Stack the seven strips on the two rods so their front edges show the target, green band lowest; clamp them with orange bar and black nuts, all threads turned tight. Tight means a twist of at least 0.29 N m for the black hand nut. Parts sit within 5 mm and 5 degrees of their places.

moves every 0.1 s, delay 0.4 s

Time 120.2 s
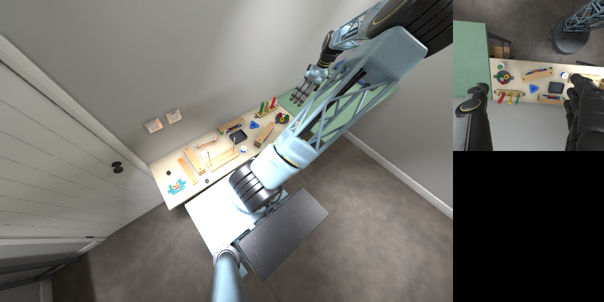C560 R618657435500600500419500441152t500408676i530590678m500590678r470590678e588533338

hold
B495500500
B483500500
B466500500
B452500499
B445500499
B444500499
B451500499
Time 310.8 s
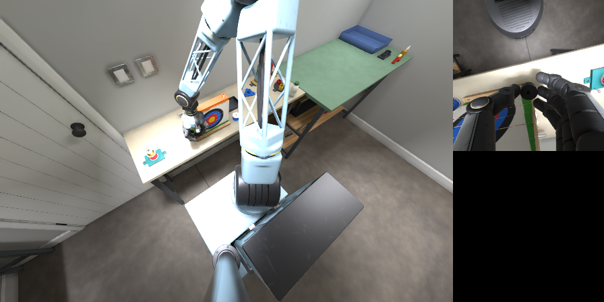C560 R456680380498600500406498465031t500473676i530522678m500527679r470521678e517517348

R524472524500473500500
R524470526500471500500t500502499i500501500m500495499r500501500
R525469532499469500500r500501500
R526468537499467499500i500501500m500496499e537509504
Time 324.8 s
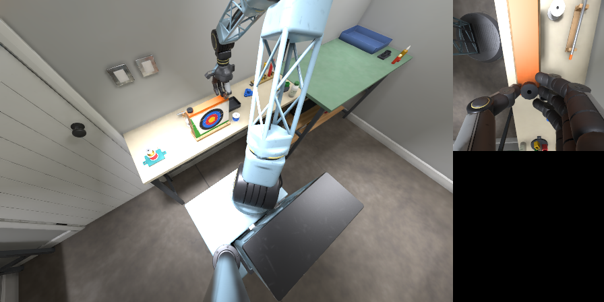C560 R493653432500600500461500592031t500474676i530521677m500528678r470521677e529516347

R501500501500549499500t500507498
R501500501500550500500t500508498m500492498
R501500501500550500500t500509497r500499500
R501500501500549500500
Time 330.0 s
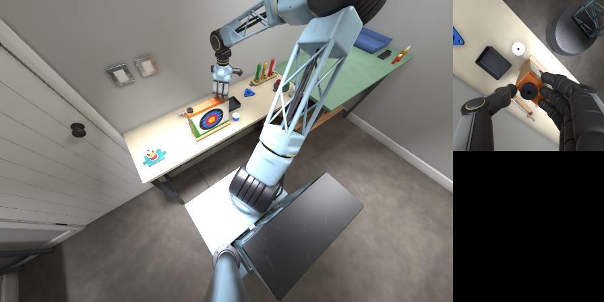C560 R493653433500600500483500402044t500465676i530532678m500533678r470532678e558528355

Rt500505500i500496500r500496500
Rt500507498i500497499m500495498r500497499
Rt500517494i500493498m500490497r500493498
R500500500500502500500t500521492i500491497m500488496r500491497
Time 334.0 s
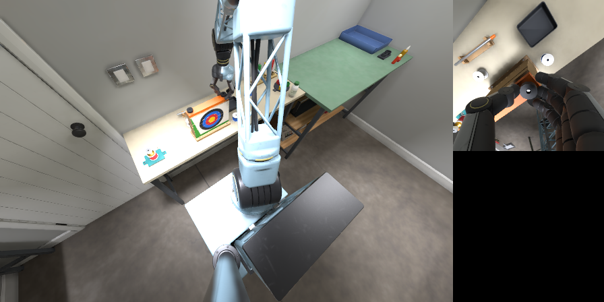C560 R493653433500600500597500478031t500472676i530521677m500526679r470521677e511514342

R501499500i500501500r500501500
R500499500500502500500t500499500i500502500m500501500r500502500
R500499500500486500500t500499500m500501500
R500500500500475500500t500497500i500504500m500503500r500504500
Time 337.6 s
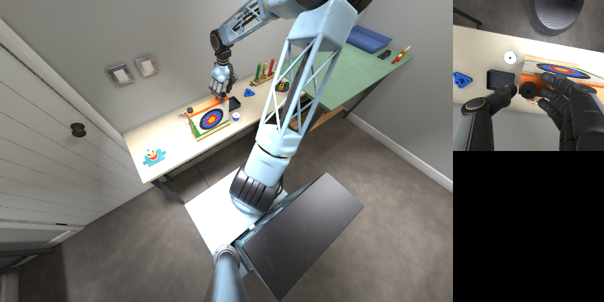C560 R493653433501600500431500428044t500465676i530532678m500532678r470532678e549523352

R500500500500458501500t500506500i500494500m500495500r500495500
R500500500500470501500m500495500r500495500
R500500500500485500500t500505500i500494500m500495500r500495500
Rt500502500i500499500m500499500r500499500
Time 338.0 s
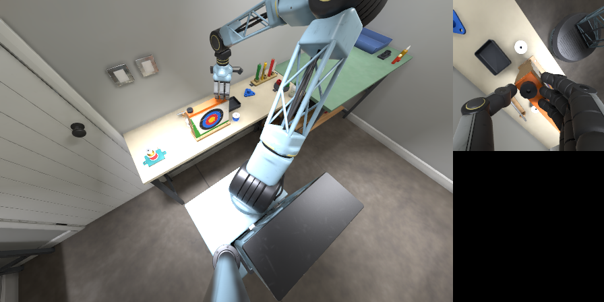C560 R493653433501600500497500400044t500465676i530532678m500532678r470532678e559529356

Rt500510497i500495499m500495499r500495499
R500500500500500500500t500518493i500491497m500491497r500492497
Rt500522491i500489496m500488496r500489496
Rt500518494i500493498r500493498
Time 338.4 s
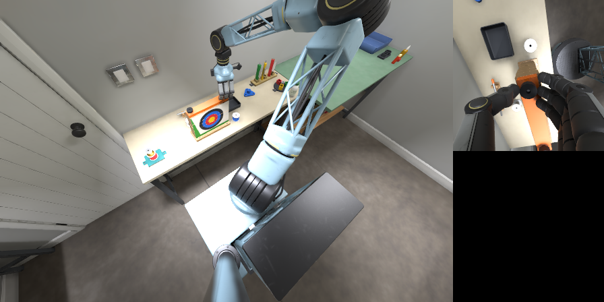C560 R493653433500600500533500405033t500470676i530526678m500527678r470527678e566534359

R500499498500501500500t500515495
R500499498500510500500t500513496m500488497r500500501
R500499498500522500500t500511497i500501501m500489497r500501501
R500499498500535500500t500509497i500502501m500491498r500502501
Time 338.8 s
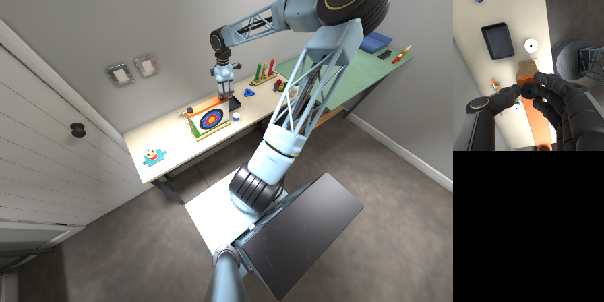C560 R493653433500600500533500405029t500475675i530517675m500528678r470518675e566534359

R500499498500545500500t500508498i500503501m500492499r500503501
R500499498500551500500t500507498i500503501m500493499r500503501
R500499498500553500500t500505499i500503501r500503501e475484490
R500500499500553500500i500503501
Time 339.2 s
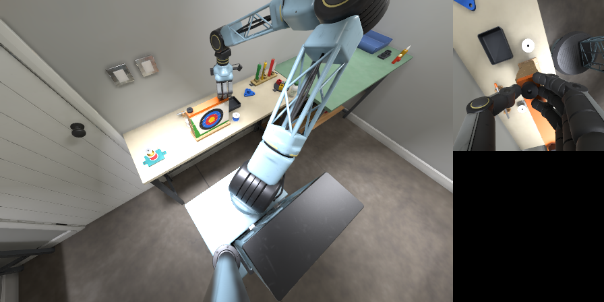C560 R493653433500600500514500401030t500474675i530516676m500528678r470518676e564533358

R500500499500552500500t500505498r500502500
R499500499500552500500t500504498i500502500m500495498
R499500499500552500500t500503499m500494498r500502500
R500500500500552500500t500505499e478491493
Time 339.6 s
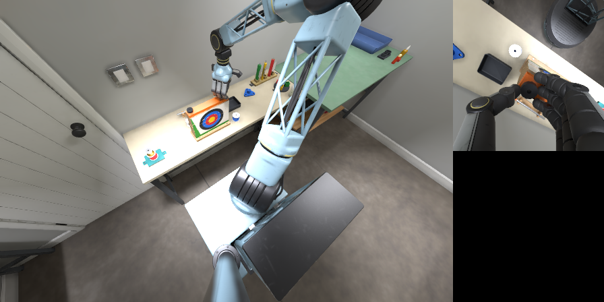C560 R493653433500600500448500414031t500473676i530519677m500527678r470521677e555526354

R500499500500551500500t500509498i500498500m500492498r500499500
R500500500500551500500t500513496i500496499m500490497r500496499
R500499500500551500500t500512496
R499499500500551500500t500510497
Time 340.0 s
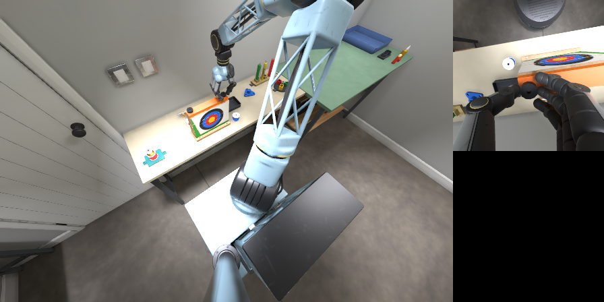C560 R493653433500600500405500470031t500473675i530521677m500527678r470522677e545521351

R499500500500550500500t500508497i500499500m500491498r500500501e484495496
R499500501500550500500t500507498i500501500m500492498
R500500501500549500500t500506499i500502501r500502501
R500499501500549500500t500505499m500493499
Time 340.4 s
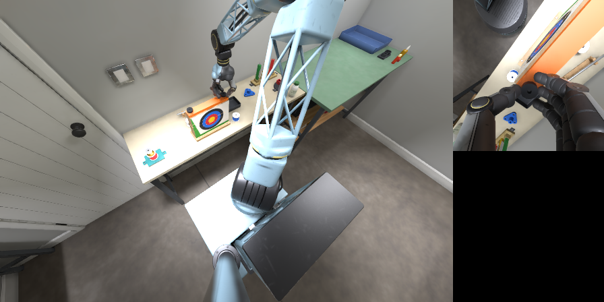C560 R494653433500600500408500540030t500474675i530518676m500528678r470520676e536518348

R500499501500549500500t500504499i500502501m500494499r500502500
R500500501500550500500t500504499i500502500
R500500501500550500500t500503499i500502500r500502500
R500500500500549500500t500503499m500495498e488499498
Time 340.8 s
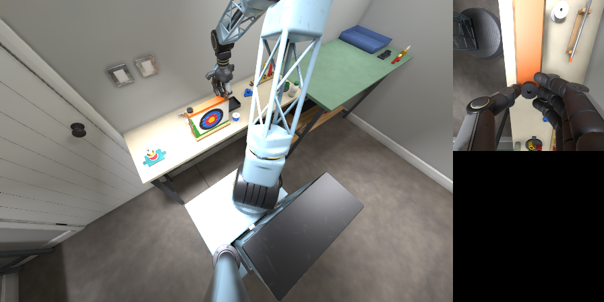C560 R493653432500600500455500589031t500474676i530519677m500527678r470520677e530516346

R500500500500549500500t500504499m500494498
R501500500500549500500t500506498r500499500
R500500500500549500500t500507498i500499500m500493498
R501500500500549500500t500508498r500498500
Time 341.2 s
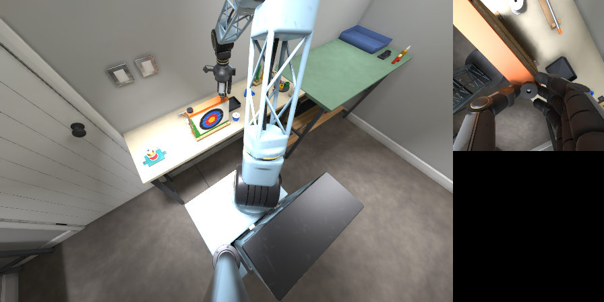C560 R493653433500600500522500598031t500473676i530521677m500527679r470522677e523515345

R501500500500550500500
R501500500500550500500i500499500e489500498
R501500500499549500500t500507498
R501500500499549500500t500505498m500494499r500501500
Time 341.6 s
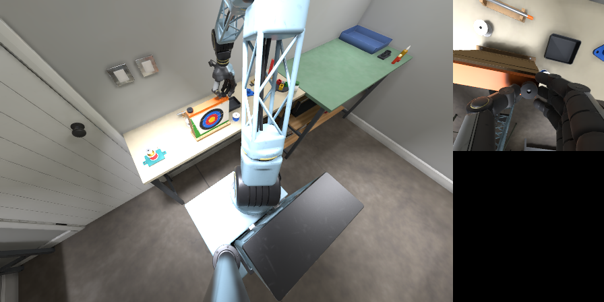C560 R493653433500600500579500562031t500473676i530521677m500527678r470522677e518514344

R501500500500549500500i500501500m500495499
R500500500500549499500t500505499
R501500500500549500500t500504499r500501500
R501500500500544500500t500502500m500498500
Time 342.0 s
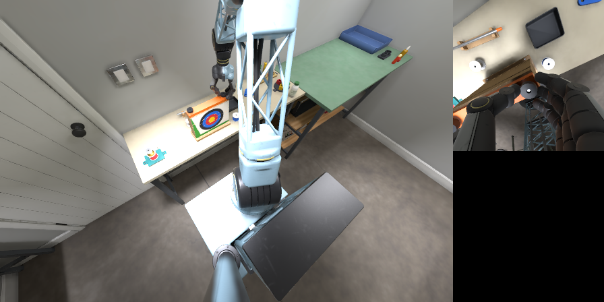C560 R493653433500600500600500498031t500473676i530520677m500527678r470521677e513514343

R501499500500536500500t500500499i500499500m500501500r500499500e493500498
R500499500500521499500t500499500i500500499r500501500
R500500500500505500500i500501500m500501500
R500500500500489500500t500499500m500501500r500502500
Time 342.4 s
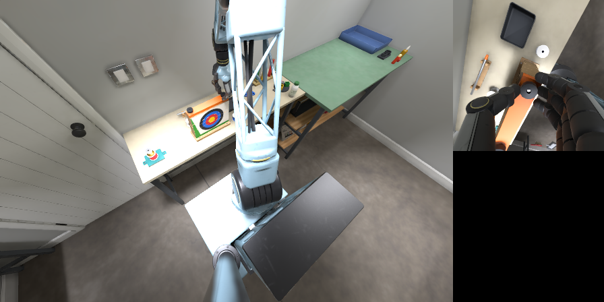C560 R493653433500600500576500435031t500472676i530521677m500527678r470522677e507514342

R500499499500477500500t500497500i500503501m500502500r500503500
R500500500500465500500t500493500i500508501m500506500r500507501
R500500500500456500500i500510501r500508501
R500500500500452500500t500496500m500503500
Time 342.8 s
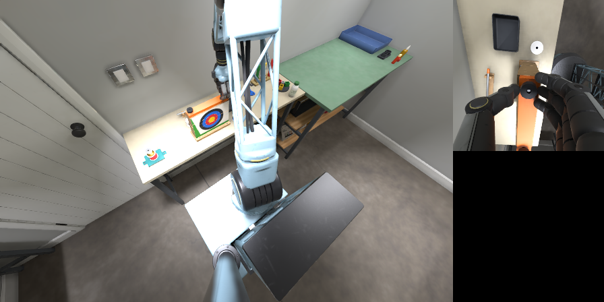C560 R493653433500600500560500420034t500471676i530521677m500528679r470523677e505514341

R500499499500451500500i500505500m500500499r500504500e515499502
R500500499500451500500t500501500
R500500499500451500500t500501500
R500500500500451500500
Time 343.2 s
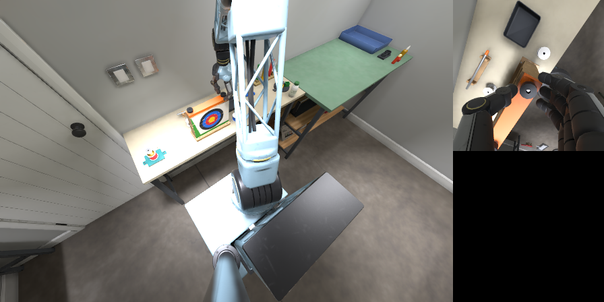C560 R493653433500600500591500459044t500465676i530529678m500533679r470529678e508514342

R500500500500451500500
R500500500500451500500
R500500500500451500500e516501503
R500500500500451500500
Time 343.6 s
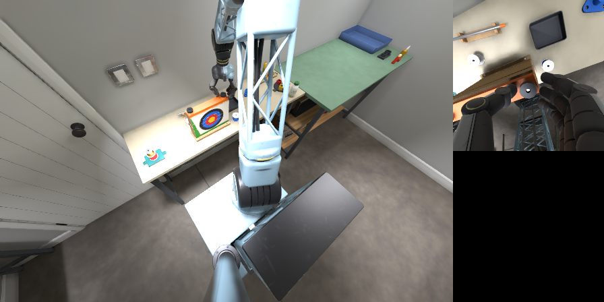C560 R493653432500600500597500525044t500465676i530532678m500532678r470532678e513514343

R501500499500451500500
R500500499500451500500
R499499500500451500500
R500499500500451500500
